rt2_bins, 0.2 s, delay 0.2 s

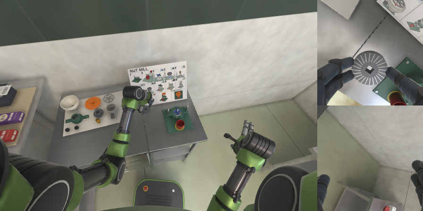R 388 -391 247, 69 -38 -62, 55 -30 78, 126, tips 0 -75 146, 12 74 147, -12 74 147. L 566 116 162, 0 2 -100, 76 -65 -1, 48, tips 0 33 145, 12 -33 147, -12 -31 147. Base. Camera 103 5 918, 54 4 -84, 7 -100 0

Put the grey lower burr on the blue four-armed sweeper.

0 128 128 128 128 128 128 0 128 128 128 128 128 128 128 128 128 135 90 131 129 129 125 187 128 128 128 128 128 128 128 128 128 128 128 128
